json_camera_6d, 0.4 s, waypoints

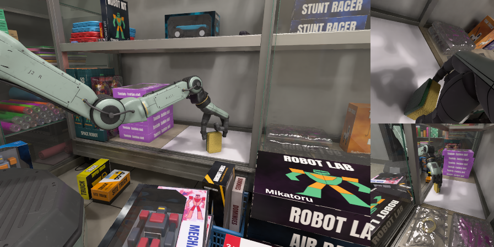R 134 52 937, 0 95 30, 95 -9 30, 53, tips 19 7 148, 20 106 150, 8 52 89, -14 49 79. Camera 613, 0 -96 -29
{"arm": {"position": [0.134, 0.052, 0.937], "rotation": [-0.311, -0.286, 0.906, 0.950, -0.089, 0.298], "gripper": 0.053, "thumb": [0.019, 0.007, 0.148], "index": [0.020, 0.106, 0.150], "middle": [0.008, 0.052, 0.089], "ring": [-0.014, 0.049, 0.079]}}

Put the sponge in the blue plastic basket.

{"arm": {"position": [0.133, 0.050, 0.938], "rotation": [-0.307, -0.135, 0.942, 0.951, -0.089, 0.297], "gripper": 0.054, "thumb": [0.020, 0.006, 0.149], "index": [0.020, 0.106, 0.150], "middle": [0.008, 0.052, 0.089], "ring": [-0.014, 0.049, 0.078]}}
